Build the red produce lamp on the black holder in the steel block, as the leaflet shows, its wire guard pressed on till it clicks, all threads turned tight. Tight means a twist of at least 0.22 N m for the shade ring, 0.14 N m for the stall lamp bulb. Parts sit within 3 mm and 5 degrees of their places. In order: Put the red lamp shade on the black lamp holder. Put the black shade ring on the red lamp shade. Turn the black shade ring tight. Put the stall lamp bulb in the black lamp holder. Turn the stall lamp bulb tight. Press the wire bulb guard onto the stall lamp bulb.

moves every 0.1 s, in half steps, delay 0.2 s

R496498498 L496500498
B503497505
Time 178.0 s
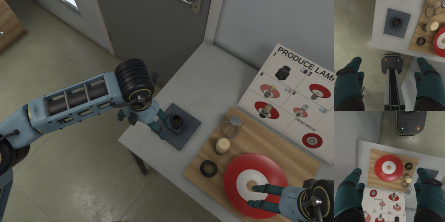C567 R565656253500600500409500542112t519434631i519566631m481566631r481434631e554614178 L483663310500600500591500458112t519566631i519434631m481434631r481566631e413622279

B509490518
B518480535
B527471550
L508502504 B534465560
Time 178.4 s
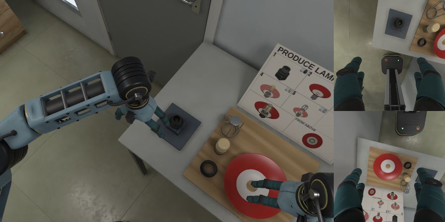C567 R564655258500600500408500539112t519434631i519566631m481566631r481434631e556614182 L480663312500600500592500461112t519566631i519434631m481434631r481566631e414622279

R507504502 B537463566
B538463567
B535465562
B529471553
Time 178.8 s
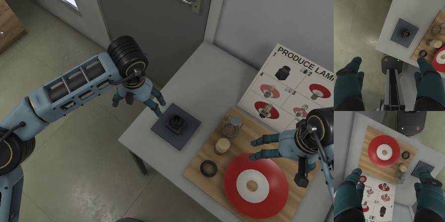C567 R570656288499600500402499522112t519434631i519566631m481566631r481434631e572614209 L478663326499600500598500478112t519566631i519434631m481434631r481566631e416622281

B520479539
B511488521
hold
hold
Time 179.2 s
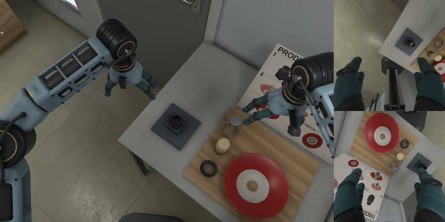C567 R568656312500600500400500508112t519434631i519566631m481566631r481434631e583614235 L471663336500600500600500492112t519566631i519434631m481434631r481566631e416621282

hold
hold
hold
hold
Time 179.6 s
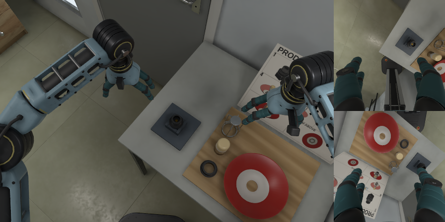C567 R567655311500600500400500507112t519434631i519566631m481566631r481434631e584614237 L470662335500600500600500492112t519566631i519434631m481434631r481566631e417621282

hold
hold
L506508492507512499500t500494500i500506500m500506500r500494500
L519518492513526500500t500488500i500512500m500512500r500488500
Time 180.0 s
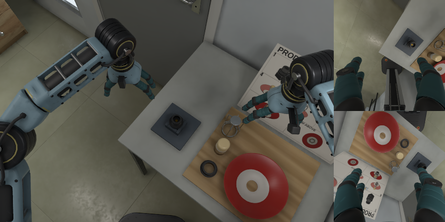C567 R568656312500600500400500508112t519434631i519566631m481566631r481434631e584614237 L471663336500600500600500492112t519566631i519434631m481434631r481566631e417622282

L532530488521544500500t500488500i500512500m500512500r500488500
L540536485526554499500t500489500i500511500m500511500r500489500
L544540481530560498500t500489500i500511500m500511500r500489500
L546542480530564498500t500489500i500511500m500511500r500489500
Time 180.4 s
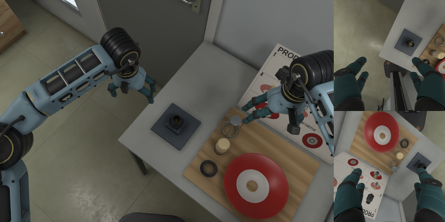C567 R568656312500600500400500508112t519434631i519566631m481566631r481434631e584614237 L475666335500600507597502477092t519554631i519445631m481445631r481555631e416621282

L546542480531564497500t500489500i500511500m500511500r500489500
L547544478531566497500t500489500i500511500m500511500r500489500
L546542477531566497500t500489500i500511500m500511500r500489500
L545542475531566500500t500488500i500511500m500511500r500489500
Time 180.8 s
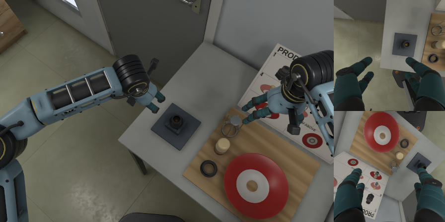C567 R568656311500600500400500508112t519434631i519566631m481566631r481434631e584614237 L483673333506597524583508445066t519540631i519458631m481458631r481542631e412622282

L545540472531564500500t500488500i500512500m500512500r500488500e486508502
L544540471530564498500t500488500i500512500m500512500r500488500e486508502
L542540469531566497500t500494500i500512500m500512500r500488500
L541540468531566497500t500495499i500506499m500506499r500494499
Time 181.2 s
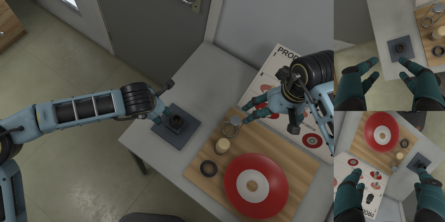C567 R568656311500600500400500508112t519434631i519566631m481566631r481434631e584614237 L490680330516592535561519423042t519527632i519469632m481469632r481531632e409623283

L541540465531566497500
L543540461530566498500t500493498i500508497m500508497r500492497
L549546453531564500500t500501500i500501500m500501500r500499500
L553550445531564500500t500496499i500508498m500508498r500492498
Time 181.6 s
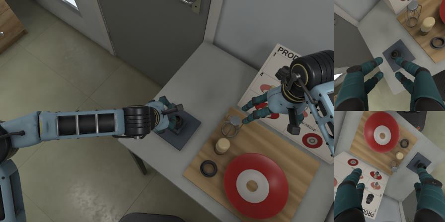C567 R568656311500600500400500508112t519434631i519566631m481566631r481434631e584614237 L498687325533584543526536410023t519519631i519479631m481479631r481521631e407625283

L558550435530564498500t500502501i500499501m500499501r500501501
L557552428530566498500
L555548422531566497500
L554548418531566497500
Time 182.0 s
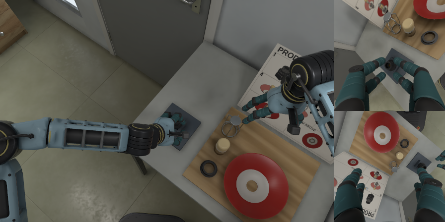C567 R568656311500600500400500508112t519434631i519566631m481566631r481434631e584614237 L508695316549577542493551414017t519517630i519484630m481484630r481516630e408629285

L552546413531566500500
L551544412531566500500e532528513
L550544410531566500500e536528511
L550542410530566498500e537530510
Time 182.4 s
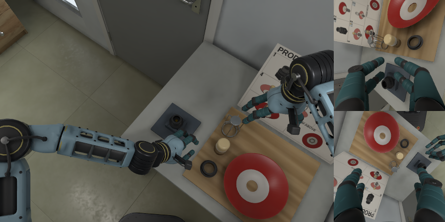C567 R568656311500600500400500508112t519434631i519566631m481566631r481434631e584614237 L518703303564569534464565433020t519518631i519482631m481482631r481518631e411634288

L550542410530566498500e545534509
L550542413531564497500e546534508
L552546419533564498500e551542507
L554550428530562498500e552552506
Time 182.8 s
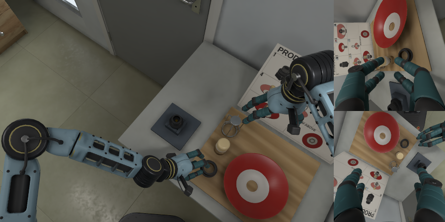C567 R568656311500600500400500508112t519434631i519566631m481566631r481434631e584614237 L525709290573565521447574459020t519518631i519482631m481482631r481518631e418638289

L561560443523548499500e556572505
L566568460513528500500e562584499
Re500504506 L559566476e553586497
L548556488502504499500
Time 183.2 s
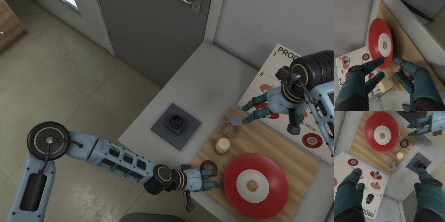C567 R568656311500600500400500508112t519434631i519566631m481566631r481434631e584614237 L535717277578562506438578492020t519518631i519482631m481482631r481518631e426646290

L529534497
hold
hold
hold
